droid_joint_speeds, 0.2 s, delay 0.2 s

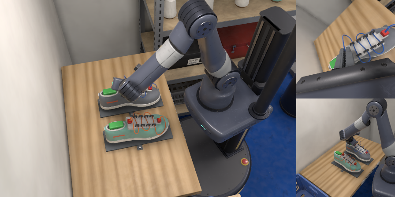R joints 7 30 102 -49 64 150, 406 -195 164, -16 -67 -73, -81 51 -29, 4. Torso joints 540. Base. Camera 706 562 1239, -27 -49 -83, -88 48 0

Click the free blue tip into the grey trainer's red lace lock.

[0.00, 0.03, -0.01, 0.00, -0.02, 0.01, 0.85, 0.000, 0.000, 0.000, 0.00]
